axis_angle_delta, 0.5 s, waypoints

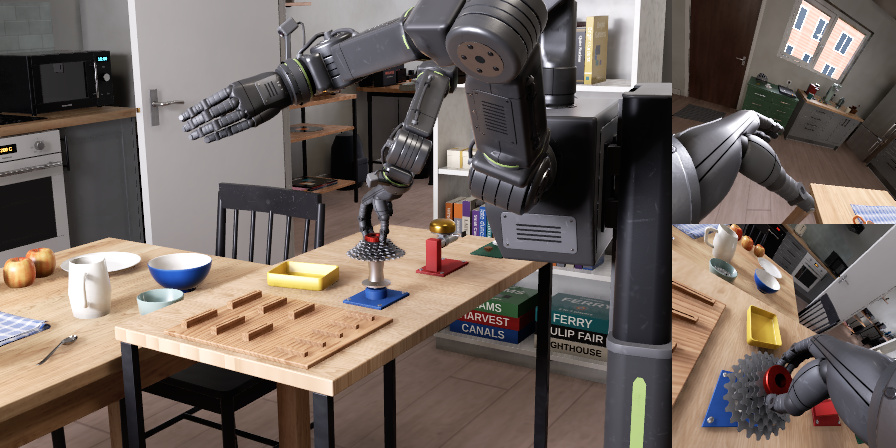R 423 -138 126, 0 1 -100, 82 -57 0, 36, tips 12 16 104, 21 64 105, 5 64 105, -8 36 47, -18 35 43. L 450 407 424, 89 4 -45, 4 -100 0, 81, tips 13 10 103, 18 -89 104, 3 -89 105, -11 -90 102, -24 -88 86. Base. Camera -247 1493 567, 41 -88 -23, -91 -41 -3

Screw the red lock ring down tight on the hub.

right position: 0.0 0.0 0.1; rotation: -0.02 0.00 -1.00 47.9; gripper: 3.8; thumb: 0.0 -0.2 0.0; index: 0.0 0.2 0.0; middle: 0.0 0.2 0.0; ring: 0.0 -0.1 0.0; little: 0.0 0.0 0.0
left position: -0.1 0.0 0.0; rotation: 0.07 -0.22 -0.97 0.1
base: 0.0 0.0 0.0
